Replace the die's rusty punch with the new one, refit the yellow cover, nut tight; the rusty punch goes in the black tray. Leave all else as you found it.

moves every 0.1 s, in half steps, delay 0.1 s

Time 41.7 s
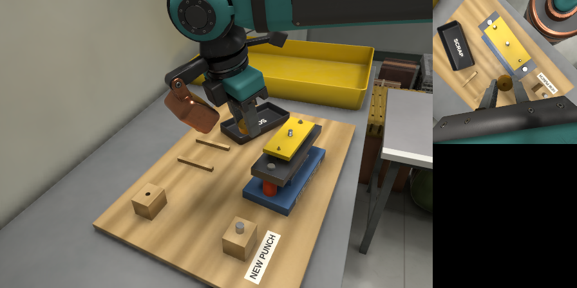C537 R505586363521597513554500416030

R358536459487480520500
R358542459487480520500
R362548460486480519500
R365556460486482519500
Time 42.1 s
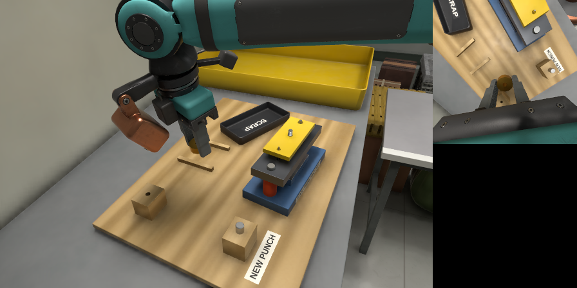C537 R483593356511599508562500422030

R377564465486482517500
R395570472487484515500
R427568481489488512500
R457558488
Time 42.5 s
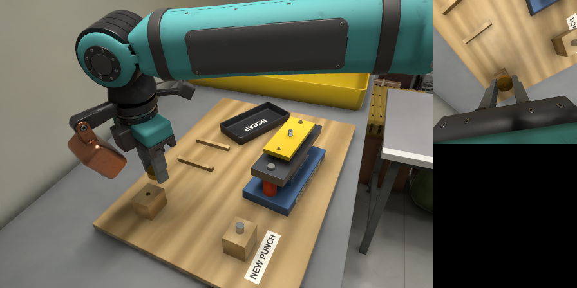C537 R466603352503600502569500428030

R481544493
R494532497
hold
hold
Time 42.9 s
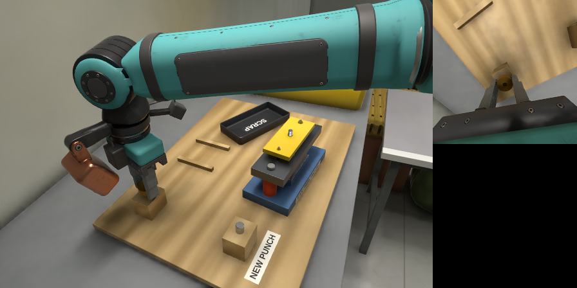C537 R463610351501600501570500429030

hold
hold
R503500500500500500516
hold
hold
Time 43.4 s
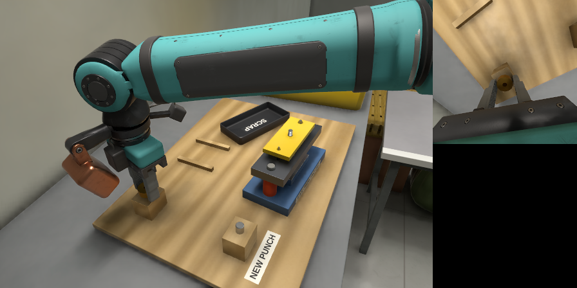C537 R463610351501600501570500429046

hold
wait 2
R501482501500500500518
R504464501499500501500
R516442504496498504500
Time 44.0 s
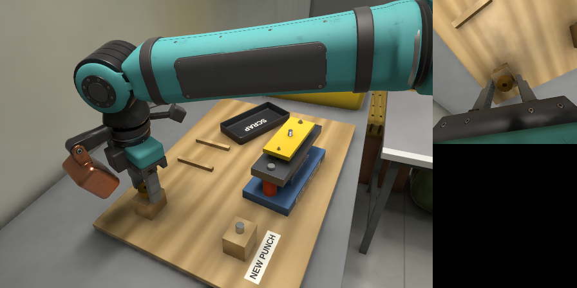C537 R463609351501600501570500429059

R534426508492496509500
R565418516486492514500
R595418527480490520500
R620426533476490524500
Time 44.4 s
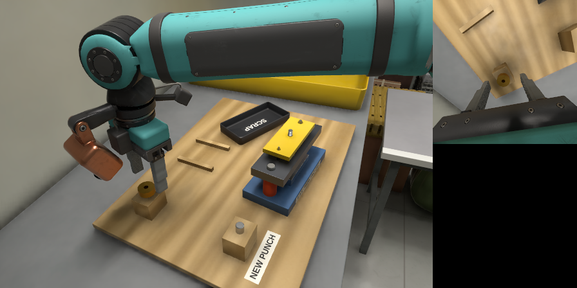C537 R468599352496600496572500430064

R632434537474488525500
R639444538474488525500
R642452538472488523500
R645458538472488522500
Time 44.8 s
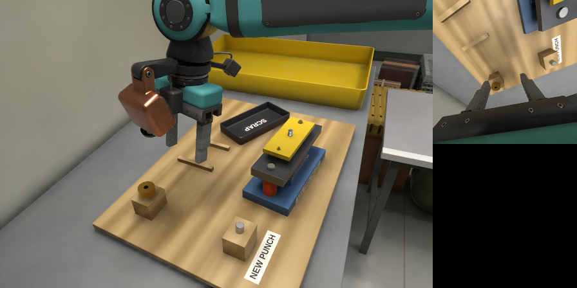C537 R488590358484597482576500435064

R647462538471488522500
R648468539471488521500
R647474537472488522500
R638490536473490521500
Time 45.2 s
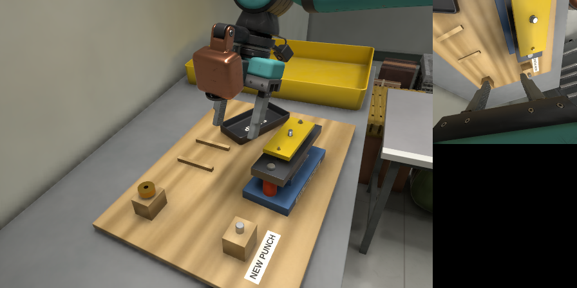C537 R510584364475591466580500440064

R624504533476490518500
R594520524481494511500
R560530516
R532526507494498502500
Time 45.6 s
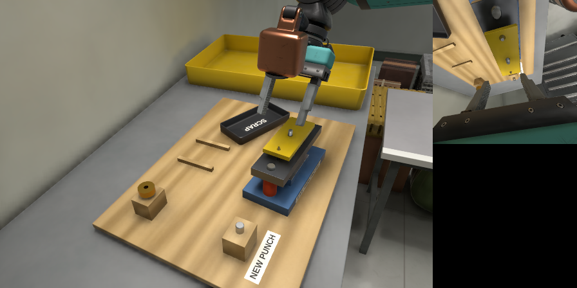C537 R528585369468583454583501444064

R516516502498498501500
hold
R503500498
hold
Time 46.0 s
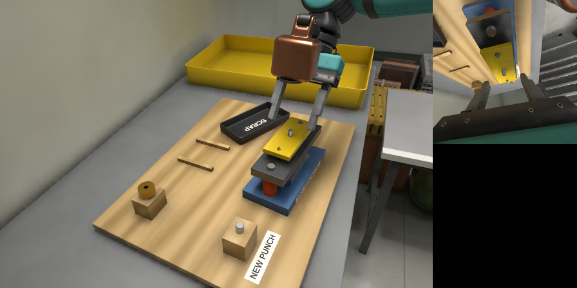C537 R530588369468582452583500444064

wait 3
R501496497
hold
hold
R501510497
R502522496
R501534497
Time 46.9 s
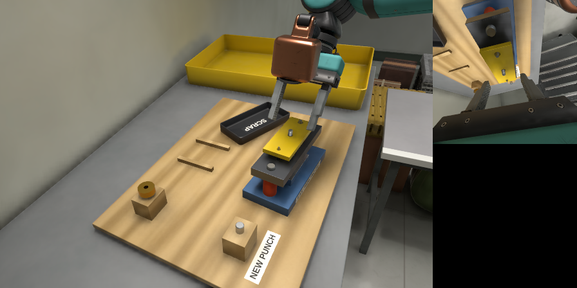C537 R530589369468582452583500444064

R501538497
R501536497
R502532499
R502522499
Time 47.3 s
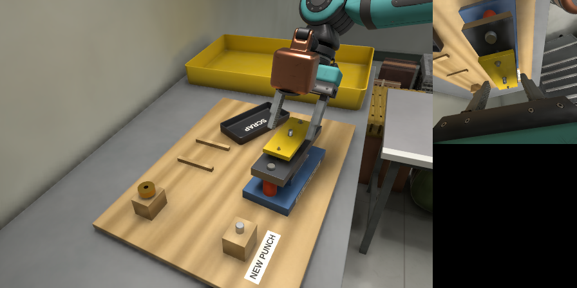C537 R530594369468582452583500445064

hold
hold
hold
hold
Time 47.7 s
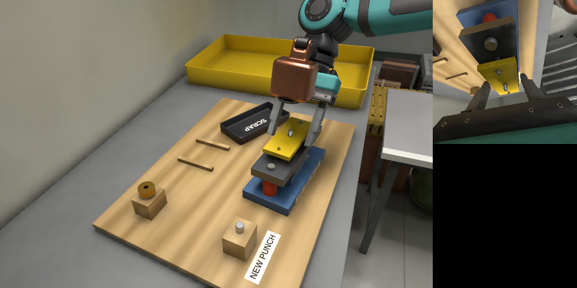C537 R530597369468582452583500444064

R502498499500500500482
hold
hold
hold
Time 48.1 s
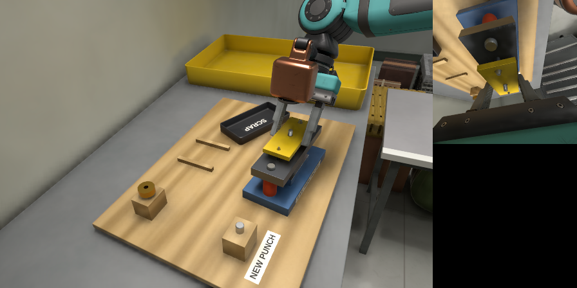C537 R530597369468582452583500444052

hold
R502498499500500500493
R502498499500500500504
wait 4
R502486499
R502474499
R502460499
R502452499
R495442503
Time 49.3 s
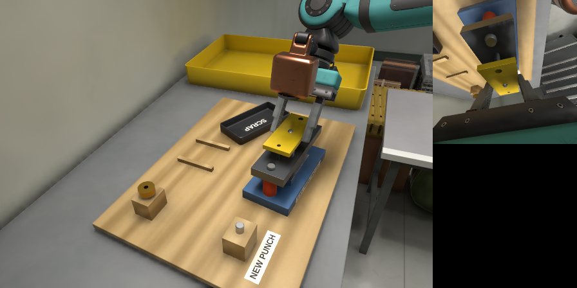C537 R530593369468582452583500444052

R482442509
R456456520500498500500
R429476533500496500500
R400506545500494500500
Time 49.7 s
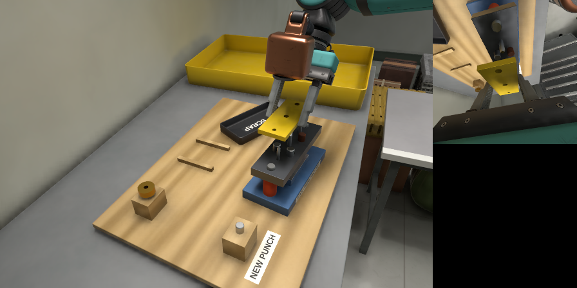C537 R525586371469582452584500445052

R383530555498494501500
R375550557498494501500
R375562557499494503500
R378574554501494502500
